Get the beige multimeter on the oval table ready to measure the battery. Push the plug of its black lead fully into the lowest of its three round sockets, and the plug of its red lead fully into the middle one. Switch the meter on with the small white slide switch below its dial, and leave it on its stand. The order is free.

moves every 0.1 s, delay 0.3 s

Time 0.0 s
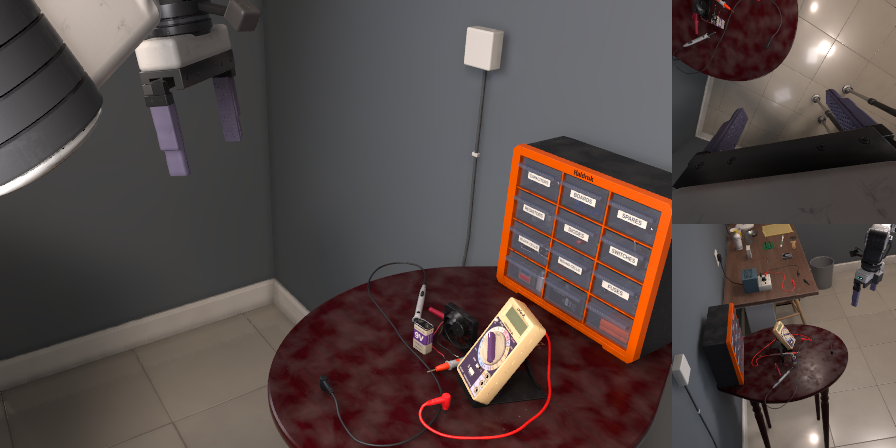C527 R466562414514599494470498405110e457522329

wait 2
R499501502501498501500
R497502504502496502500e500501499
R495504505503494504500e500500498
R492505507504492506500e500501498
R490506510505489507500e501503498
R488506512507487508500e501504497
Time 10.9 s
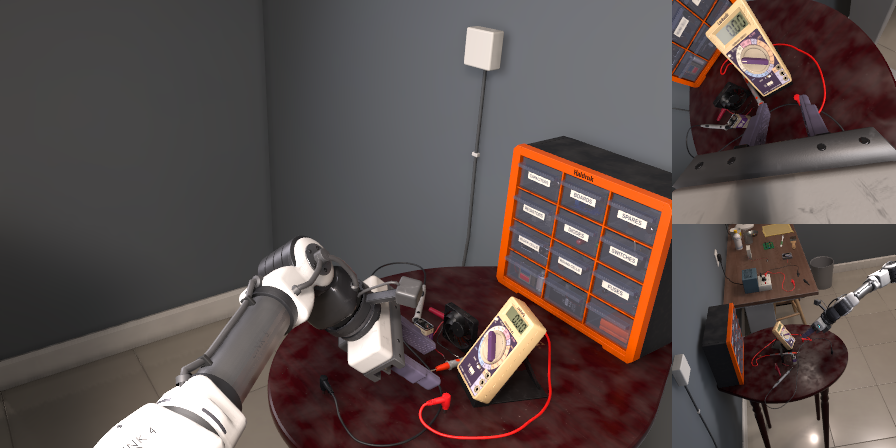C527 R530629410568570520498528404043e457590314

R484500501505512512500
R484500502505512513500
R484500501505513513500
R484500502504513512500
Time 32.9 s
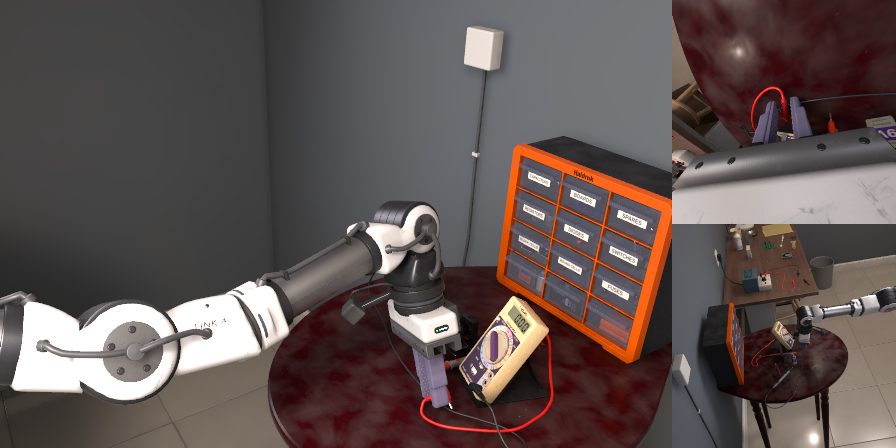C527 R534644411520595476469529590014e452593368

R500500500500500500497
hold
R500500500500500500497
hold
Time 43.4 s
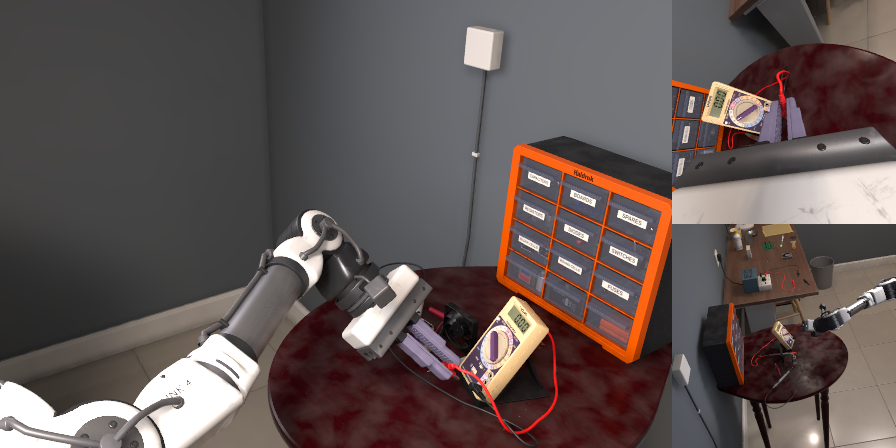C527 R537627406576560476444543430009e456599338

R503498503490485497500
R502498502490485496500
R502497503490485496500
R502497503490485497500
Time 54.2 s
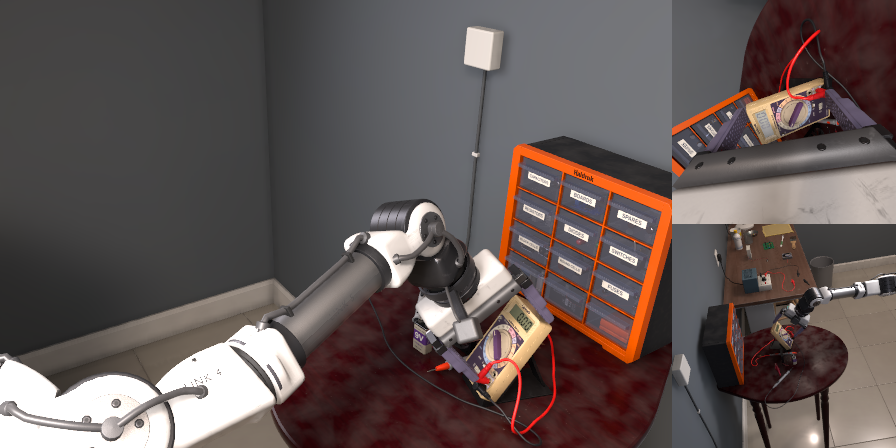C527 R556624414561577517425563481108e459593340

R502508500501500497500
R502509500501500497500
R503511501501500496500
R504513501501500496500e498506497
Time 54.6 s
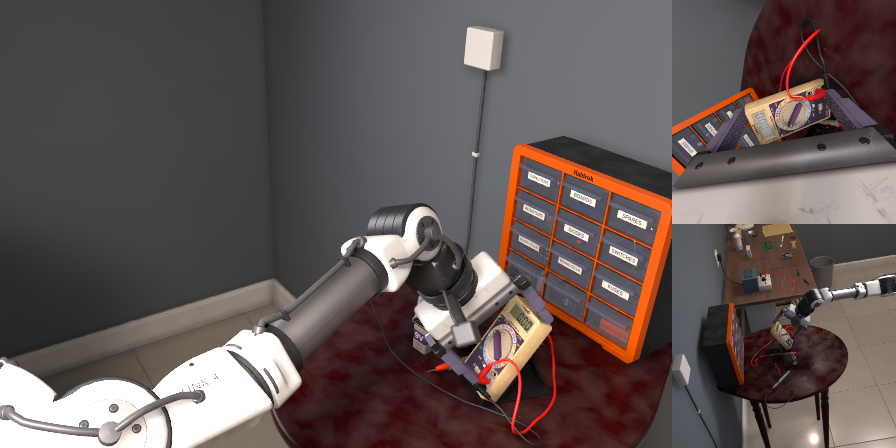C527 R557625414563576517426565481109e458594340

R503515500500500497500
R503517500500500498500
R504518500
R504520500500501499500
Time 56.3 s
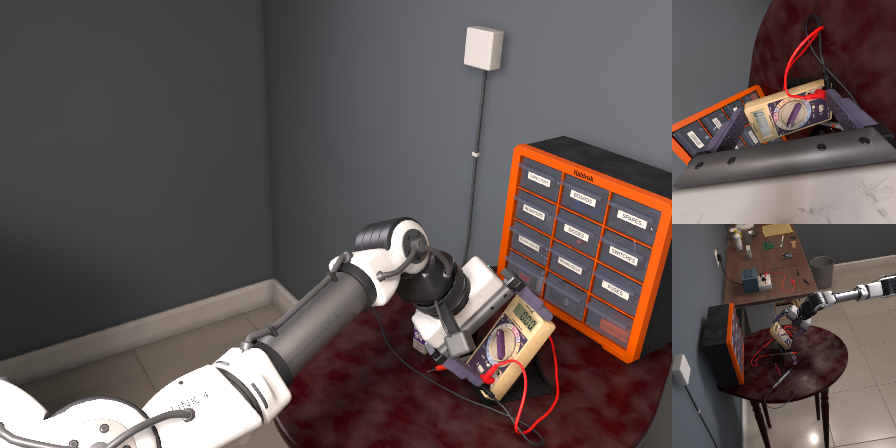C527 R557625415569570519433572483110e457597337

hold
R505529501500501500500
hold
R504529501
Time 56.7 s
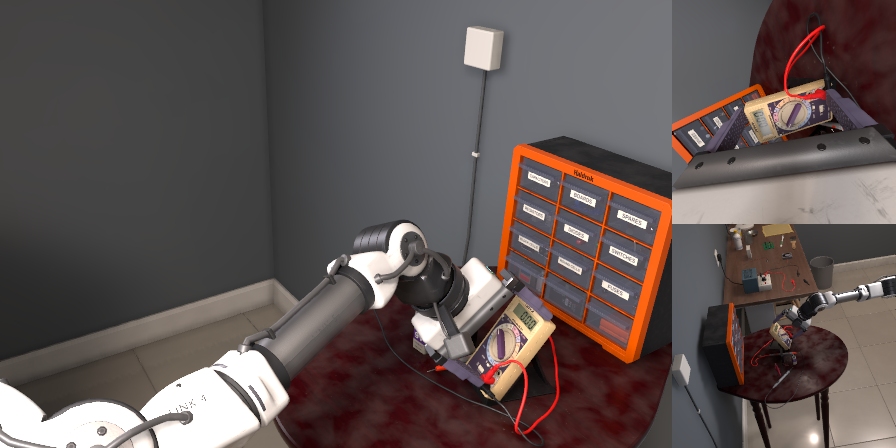C527 R557625415570568520434573483110e457598337

hold
hold
hold
R504529501501500500493
hold
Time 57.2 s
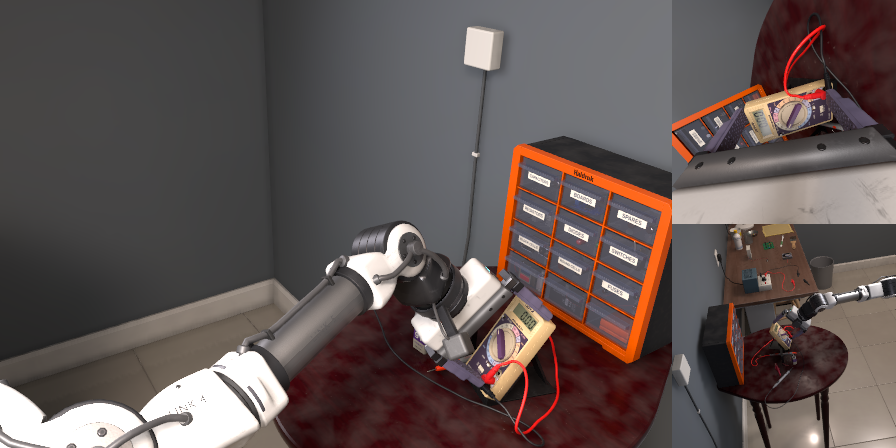C527 R558625415571568519435574483110e456598337

hold
hold
hold
R504529501
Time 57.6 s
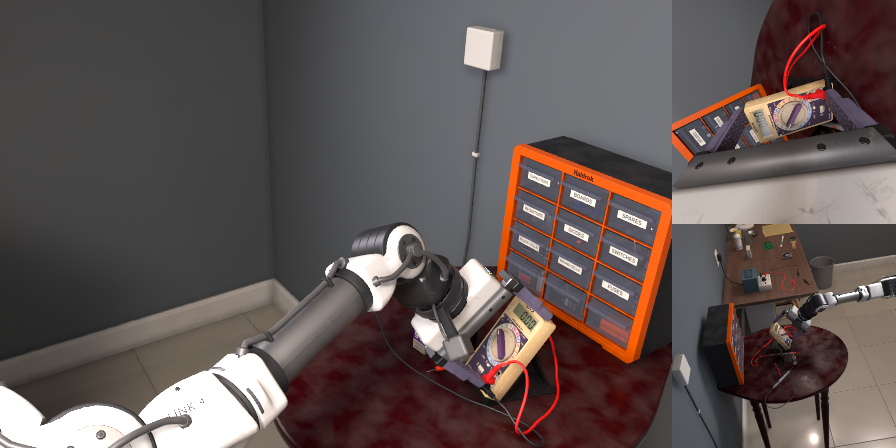C527 R558625415571567520435574483110e456598337

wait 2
R503526500500501500510
R501522500
R500517500501500500500
R499511500
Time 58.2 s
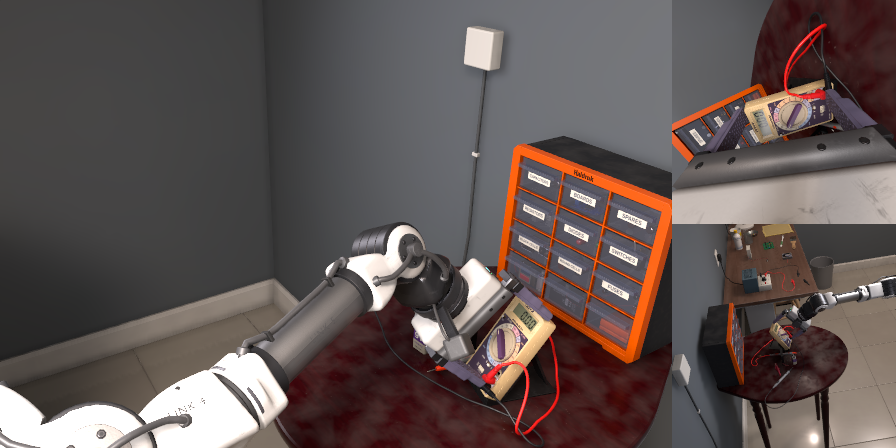C527 R558625415571567520435574483109e456598337

R499505500
R499500500
R500497500
R499494500
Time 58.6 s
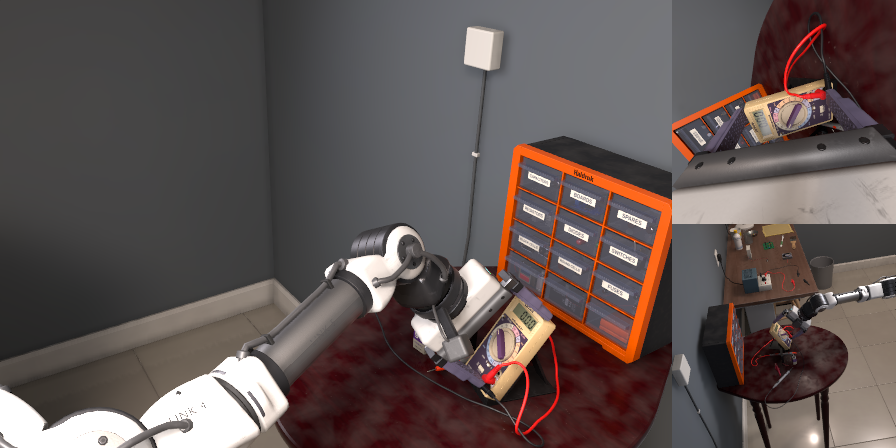C527 R557625415572567520435574483110e456599336

R494490499
R489487497
R484486495
R479485494
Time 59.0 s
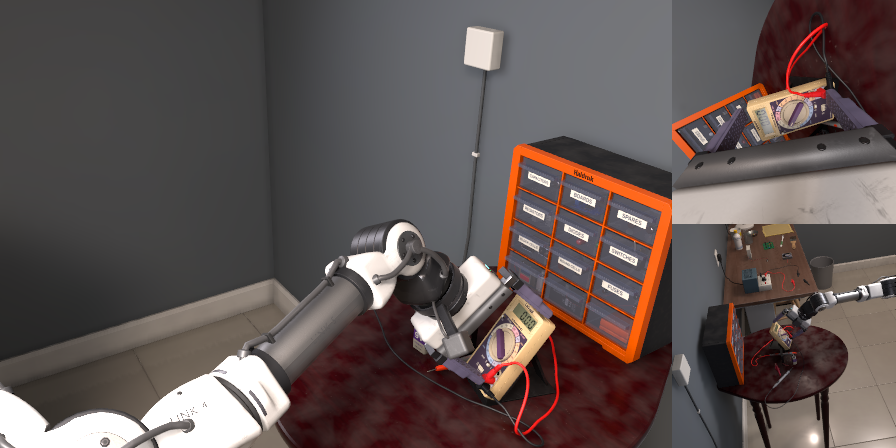C527 R557624415571567520435574483110e456598336

R475486494
R473488493e494507483
R476492494e495505485
R482495496500500500500
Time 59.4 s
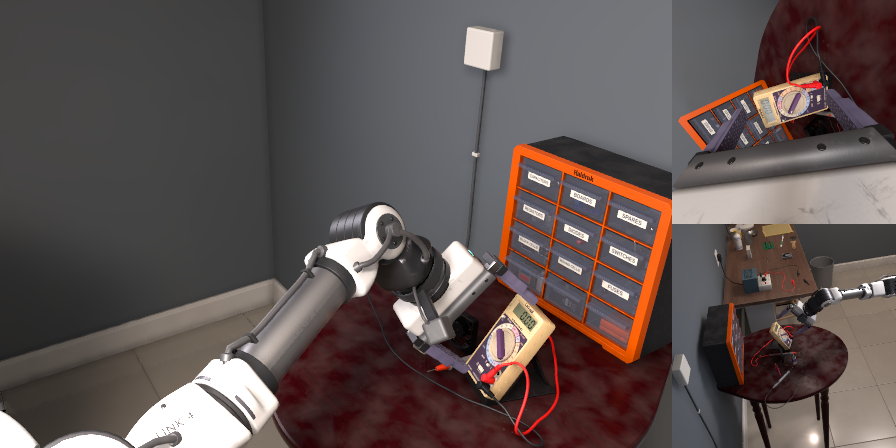C527 R550618413571567520435574484110e455600331

R491498498
R497500499
hold
hold
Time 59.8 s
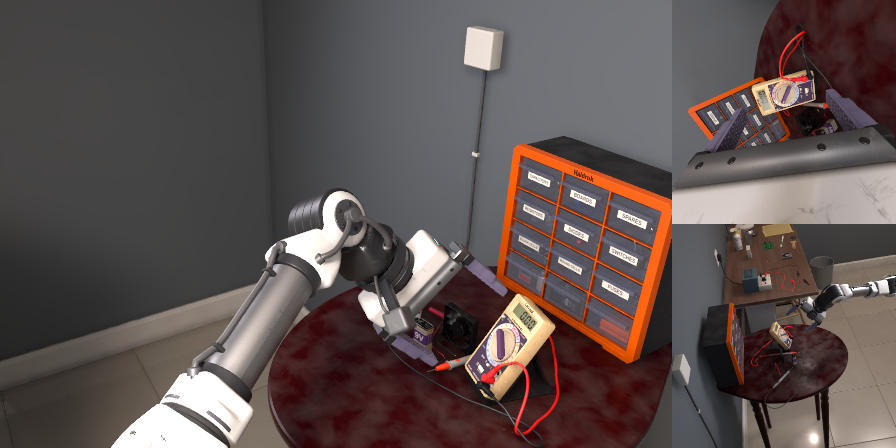C527 R540613410572567520435574484110e453603325

hold
hold
hold
hold
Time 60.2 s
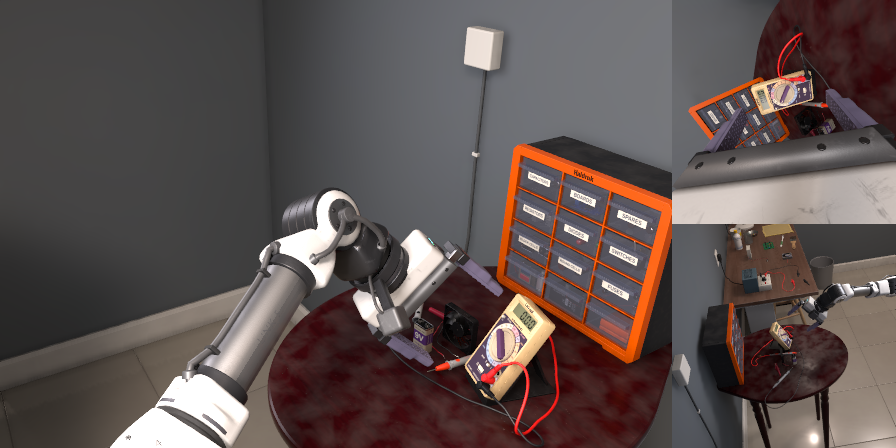C527 R539613410572567520435574484110e453603324

hold
hold
hold
hold
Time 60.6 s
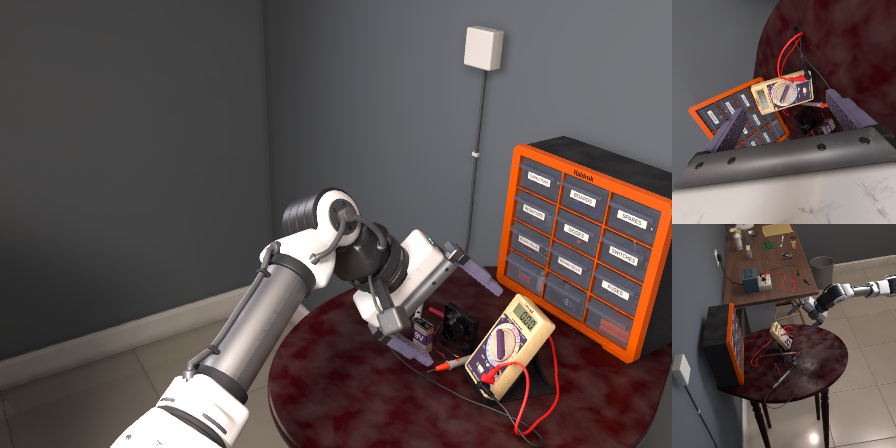C527 R539613410572567520435574483110e453603325

done
